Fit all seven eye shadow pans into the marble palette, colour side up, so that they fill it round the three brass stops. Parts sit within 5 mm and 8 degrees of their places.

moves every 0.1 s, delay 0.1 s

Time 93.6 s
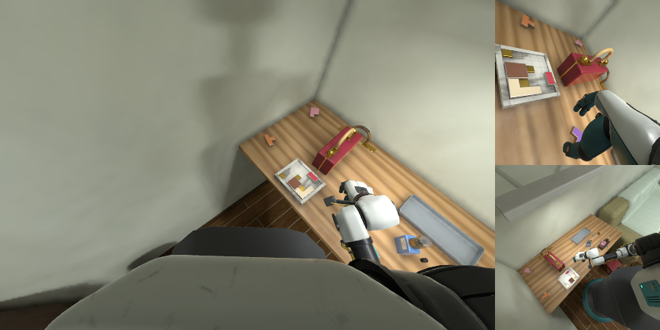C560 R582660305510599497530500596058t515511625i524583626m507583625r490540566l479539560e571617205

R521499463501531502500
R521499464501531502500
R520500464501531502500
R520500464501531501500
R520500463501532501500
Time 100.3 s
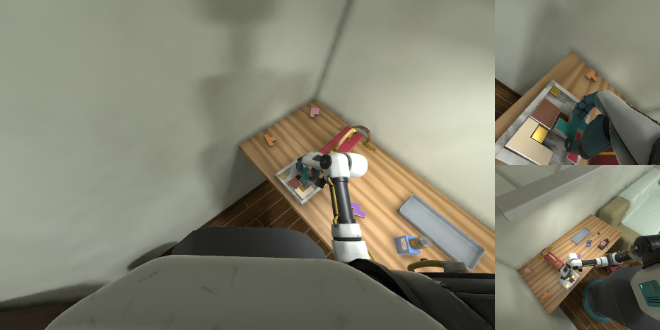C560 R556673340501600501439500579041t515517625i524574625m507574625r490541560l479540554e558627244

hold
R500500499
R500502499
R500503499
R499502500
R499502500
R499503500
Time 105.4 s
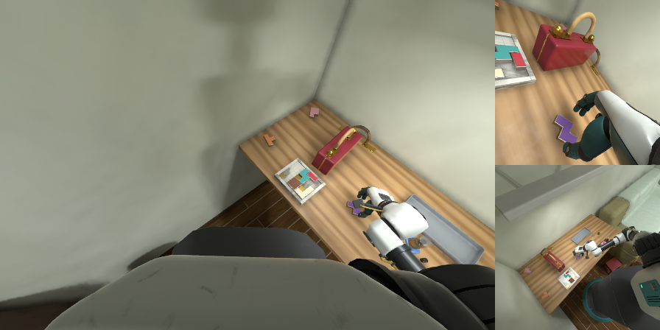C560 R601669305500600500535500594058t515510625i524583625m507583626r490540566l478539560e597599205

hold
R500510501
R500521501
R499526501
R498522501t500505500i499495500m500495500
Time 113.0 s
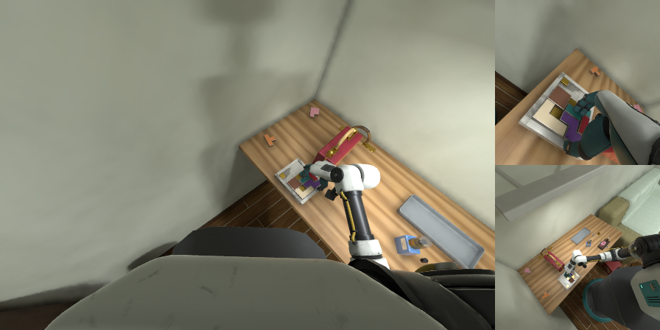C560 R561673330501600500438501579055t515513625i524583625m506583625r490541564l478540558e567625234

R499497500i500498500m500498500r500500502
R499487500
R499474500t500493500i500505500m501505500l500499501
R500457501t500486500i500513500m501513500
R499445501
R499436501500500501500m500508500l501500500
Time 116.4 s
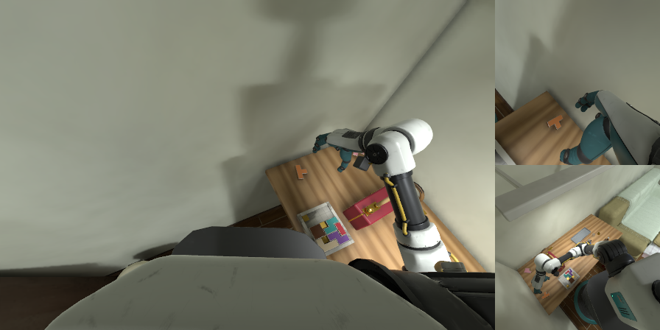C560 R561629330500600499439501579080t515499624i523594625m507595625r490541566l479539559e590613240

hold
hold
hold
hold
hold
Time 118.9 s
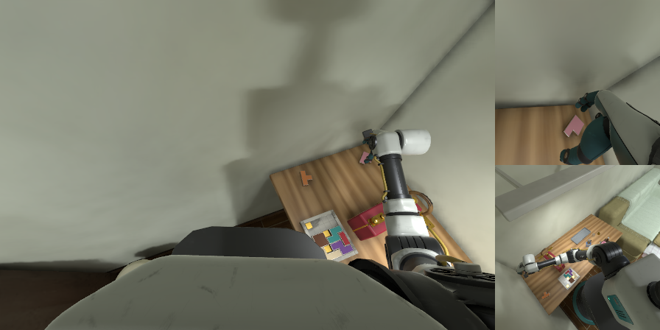C560 R617657357499600500535501594080t515499624i523594625m506595625r490541566l479539559e584613258

R522525512500514499500
R512522506501508498500
R504513502
hold
R498498500500500500500
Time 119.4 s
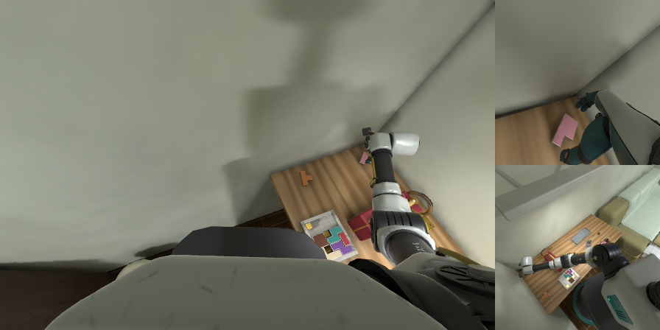C560 R628669362500600500554500584080t515499624i523594625m506595625r490541566l479539559e579611270

hold
hold
hold
hold
R499498498
R500497498
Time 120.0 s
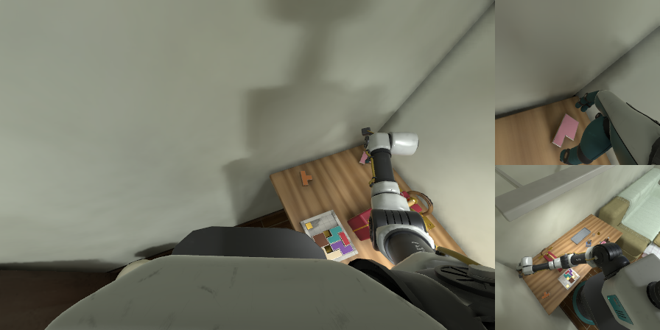C560 R627669363500600500554500584080t515499624i523594625m506595625r490541566l479539559e579611270

R500497498
hold
hold
R499510499
R499521499
R498526499
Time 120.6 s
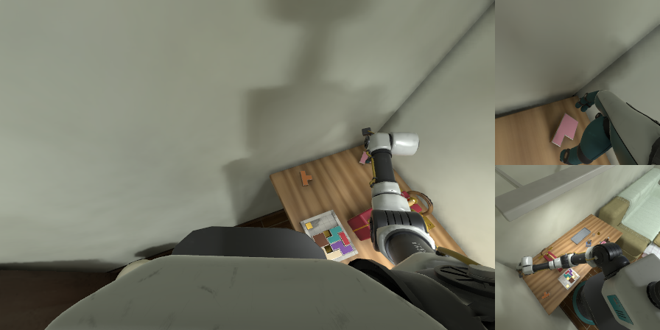C560 R628670363500600500554500584080t515499624i523594625m506595625r490541566l479539559e579611270

R499520500
R499511500
hold
hold
R499497498t500507500i500494500m500495500
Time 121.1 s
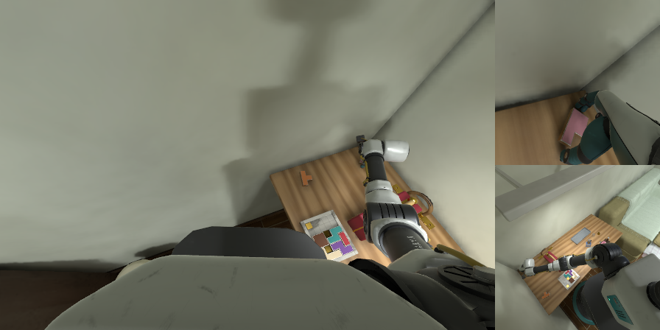C560 R628679363500600500554500584080t515499624i523594625m506595625r490541566l479539559e576610274

hold
Rt500507500m500495500
Rt500506500i500495500m500495500
Rt500506500i500494500m500495500
Rt500501500i500499500m500495500
Rt500502500i500499500m500499500
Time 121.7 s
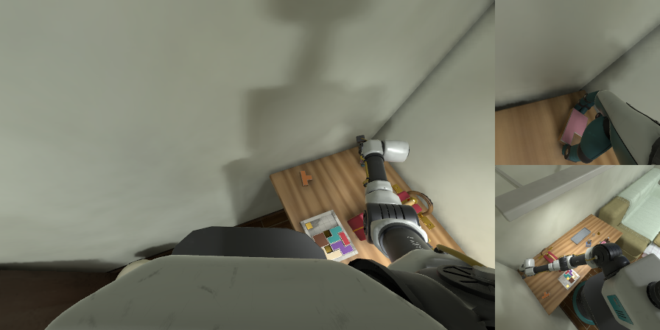C560 R628679362500600500554500584065t515507624i524587625m506587625r490541566l479539559e576610274

Rt500508500i500497500m500498499r500500498l500500499
R499496499r500500497l500500497
R498485497501501500500i500496500
R496473493500502499500m500497500r500500497
R491464482500506499500r500500497l501501498
R486462471500510500500l501501498
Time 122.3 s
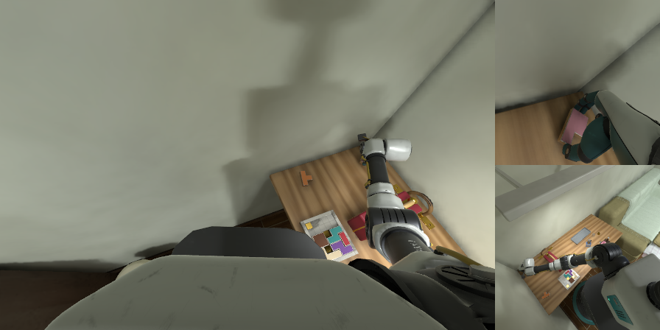C560 R627674361500600500555500584064t515508624i524587625m507588625r490540563l479539557e577612270

R481468459500514500500
R476480451500517501500r500501498l500500498
R474491447500518501500
R475497448500518501500
R479499458499515500500
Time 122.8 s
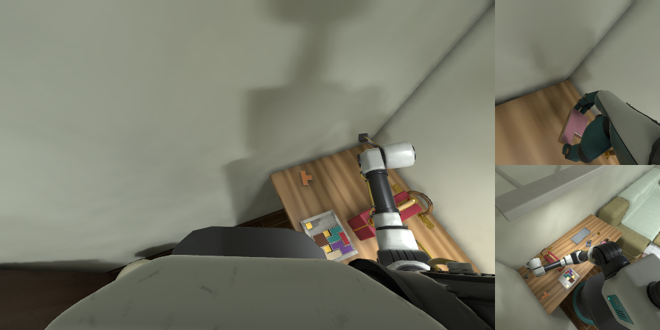C560 R618662343500600501572499569064t515508624i524587625m507587625r490541560l479540554e581618247

R484501469499511500500
R490501482499506500500
R496501491499503501500
hold
hold
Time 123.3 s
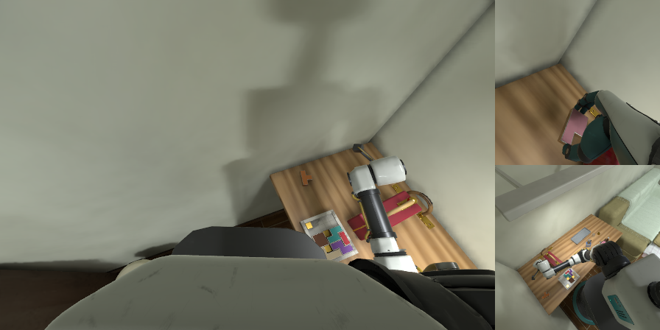C560 R612663330501600500583499556064t515508624i524587625m507587625r490541559l479540553e579620235

hold
hold
hold
R499499501t502507500
hold
hold
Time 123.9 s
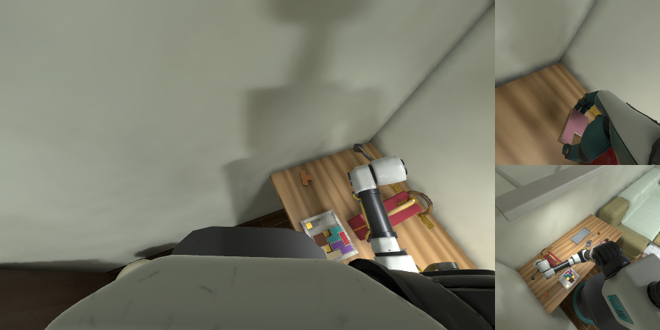C560 R612663330500600500583500556064t516508624i524587625m507587625r490541559l479540553e579620236

hold
B499501501
B494507508
R498498500t499507500 B485517519
B477526530
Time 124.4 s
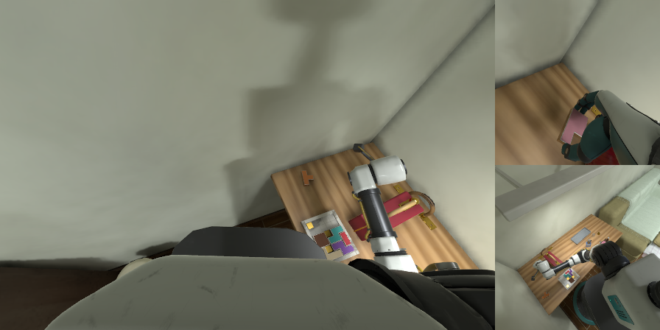C560 R611664329499600500583501556064t516508624i524587625m507587625r490541559l479540553e578620235

B471532536
B470533537
B473529532
R503501501500500500500 B481521523
B491510511
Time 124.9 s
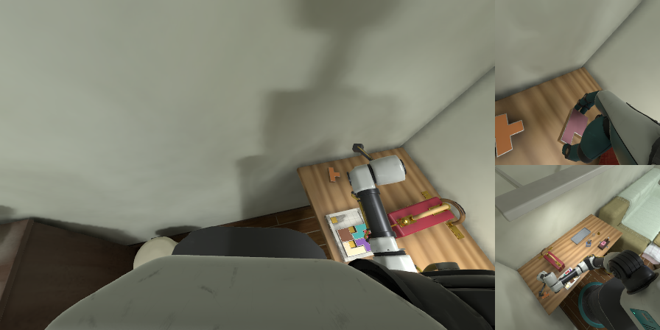C559 R613662330500600500583500556064t515508624i524587625m507587625r490541559l479540553e582620237

hold
hold
hold
hold
hold
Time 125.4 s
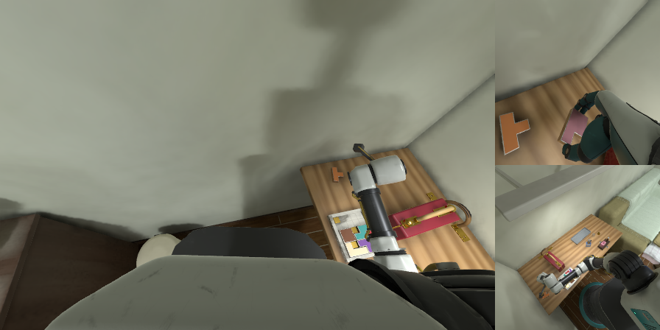C560 R612664329500600500583500556064t515508624i524587625m507587625r490541559l479540553e578620235

hold
hold
hold
hold
hold
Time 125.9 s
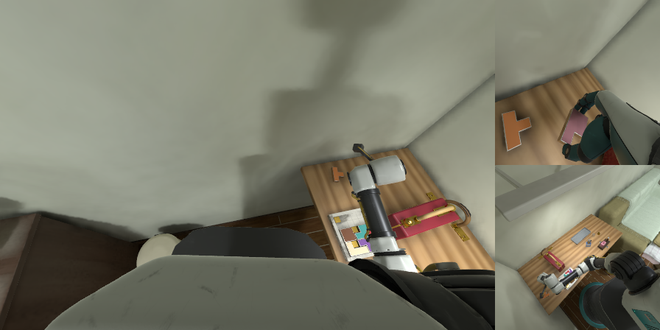C560 R612663330500600500583500556064t515508624i524587625m507587625r490541559l479540553e579620236

R494497490500503500500
R489496479500507500500
R482497464500512500500
R478498455500516500500
R475499448500518500500
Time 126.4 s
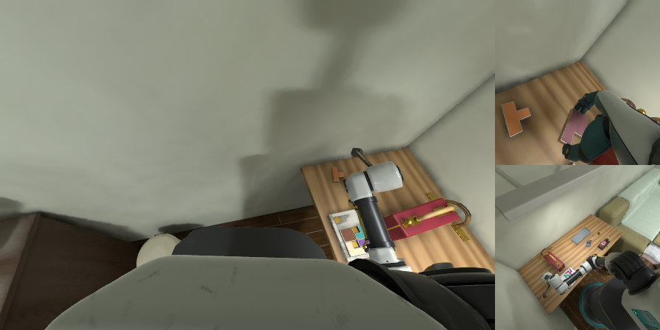C560 R608663320500600500588500547064t515508624i524587625m507587625r490541559l479540553e577620230

R475500447500518500500
R477506452500517500500
R480512460500514501500
R487518475500509501500
R493519488
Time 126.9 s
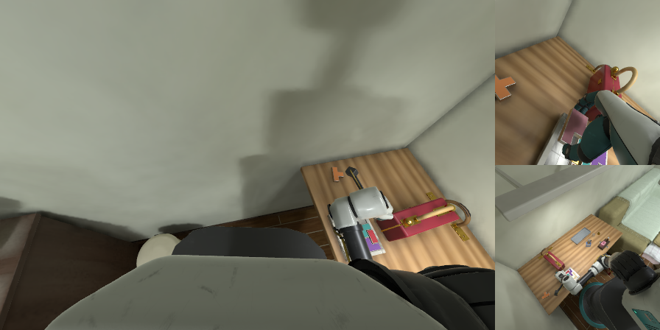C560 R598666298500600501598500521064t515508624i524587625m507587625r490541559l479540553e567621213

R498514497
hold
R499500501t501507500i499496500
hold
hold
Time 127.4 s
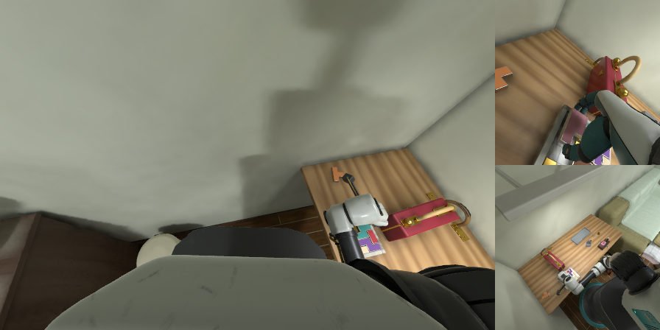C560 R597671296499600501598500520064t515508624i523587625m507587625r490541559l479540553e564622210

R499500502500501500500
R499501502500502499500
hold
R498501501
R499502501
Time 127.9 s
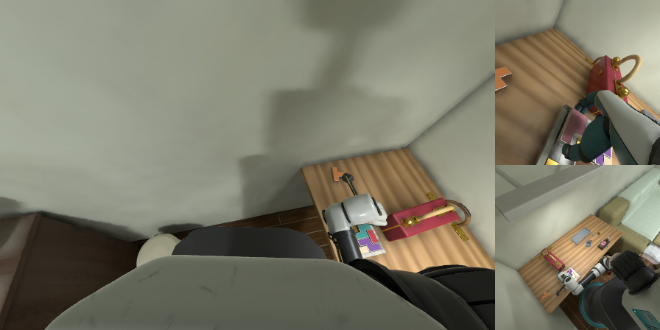C560 R597671297500600501598500518064t516508624i523587625m507587625r490541559l479540553e563622211

R499504500
R499504500
R499504500
R499504500
R500504501
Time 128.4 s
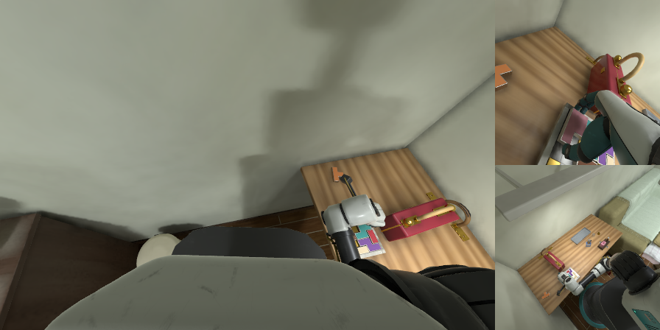C560 R597673296500600501598500518064t516508624i523587625m507587625r490541559l479540553e562623211

R500503501
R501502502
hold
R500499502
hold
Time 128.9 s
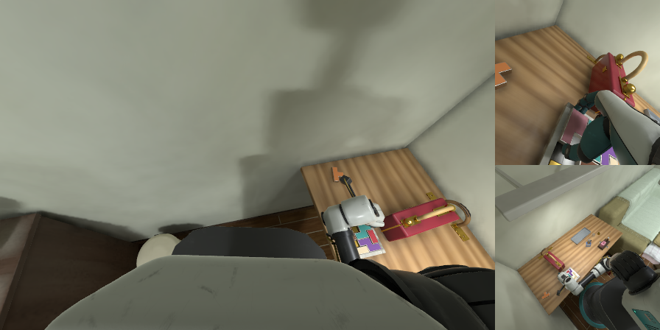C560 R597675297500600501598500518064t516508624i523587625m507587625r490541559l479540553e562623211

hold
hold
Rt500503500i500498500m500499500
Rt501500500i500500501m500499500
Rt500498500i500502500m500502500
Rt500496500i500504500m500505500
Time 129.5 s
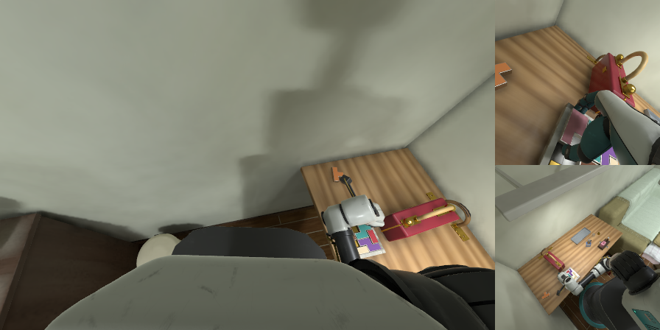C560 R597675297500600501598500518066t516507624i523588626m507587625r490541559l479540553e562623212

Rt500495500i500505499m500505500
Rm500503500
Ri500501500r500500502l500499502
Rt500499500r500500503l501498503
Rr500500504
Rl501499502
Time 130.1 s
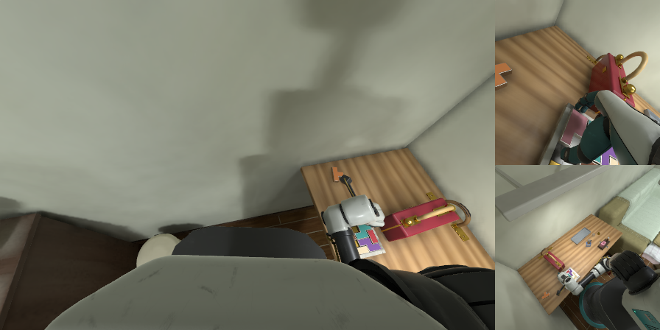C560 R597675297500600501598500518075t516501624i523592625m507592625r490541561l479539555e562623212

Rr500500502l500500502
Rr500500502
hold
R499497501r500500502l500500501
R499486501500499500500r500499501
R499473504500497500500t500498500i500503500m500503500r500499501l500501501
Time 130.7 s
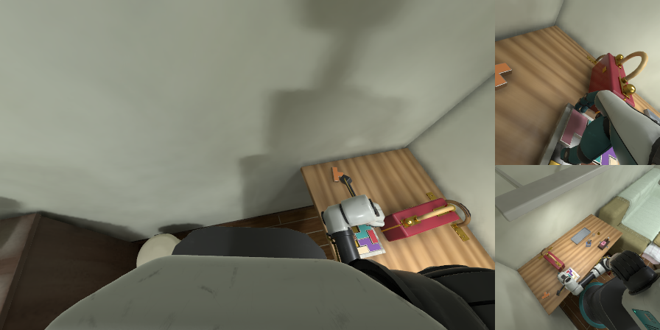C560 R597674297500600501598500518076t515501624i523592625m507592625r490541565l479538558e562623212

R497466514500489500500l500501501
R495469526499480500500
R494479537499472500500
R493489542500468500500
R493497543500467500500
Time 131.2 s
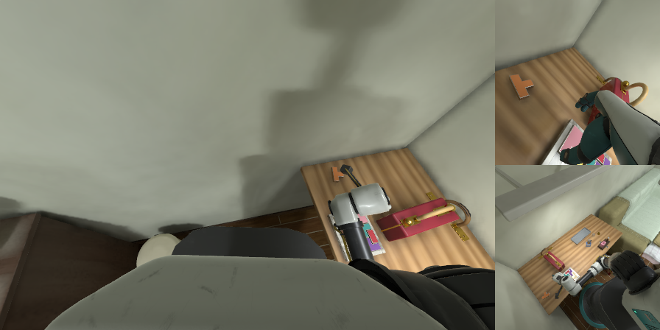C560 R596662307500600501589500545080t515499624i523595625m507595625r490540566l478539559e567622215

R493499543500466500500
R493499543500466500500
R493499543501466500500
R493499543501467500500
R493500542501467500500
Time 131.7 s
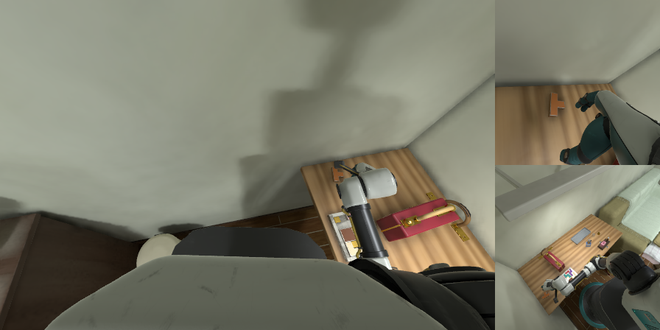C560 R593662327500600500552500586080t515499624i523595625m507595625r490540566l478539559e573622225

R494503539500469500500
R495508534500473500500
R496515524500481500500
R496518513501489500500
R497513504
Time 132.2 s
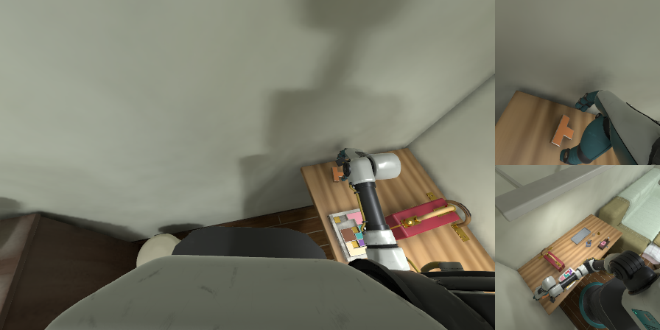C560 R591666343500600499511501599080t515499624i523595625m507595625r490540566l478539559e576621239

hold
hold
R499499500
hold
R499505500
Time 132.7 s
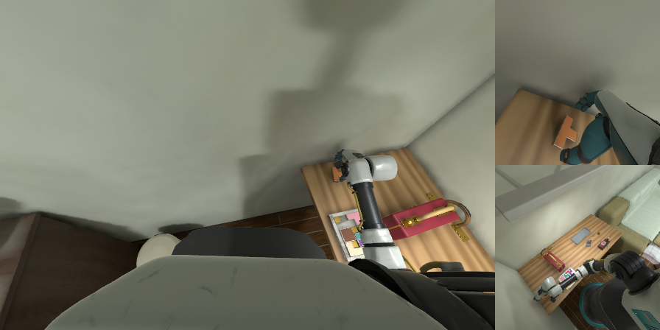C560 R590669344500600500509500600080t515499624i523595625m507595625r490540566l478539559e574622241

R499516499
R499524499
R499524499
R499516500t500507500i500494500m500495500
R499508500
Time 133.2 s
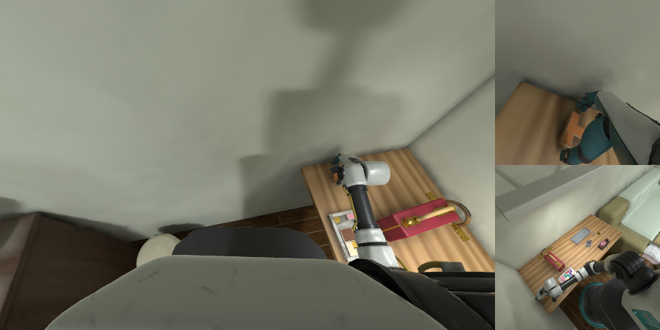C560 R590678343500600500509500600080t515499624i523594625m507595625r490540566l478539559e572623241

Rm500495500
Rt500506500i500494500m500495500
Rt499506500i500494500m500495500
Rm500495500
Rt500501500i500499500m500499500
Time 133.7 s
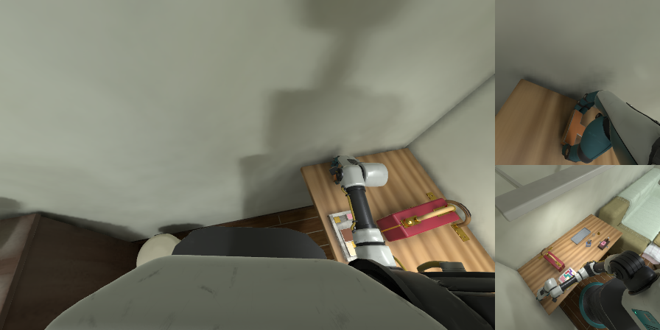C560 R590679343500600500509500600065t515507624i523587625m507587625r490540566l478539559e571623242

Rt501506500i500497500m500498500r500500499l501500499
R499491499500499500500t501508500r500500497l501500497
R499479498500497500500
R499466492500492500500i500496500r500500497
R499458483500484500500m500497499r500500497l500500498
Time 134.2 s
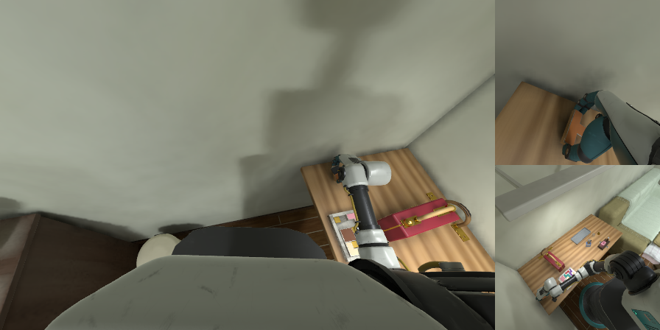C560 R590675343500600501507499600064t515507624i524587625m507587625r490540563l479539557e572623241

R497462474499475500500l500500498
R496473468499468500500
R496487465499465500500r500501498l500501498
R497494463500464500500
R497497464500463501500
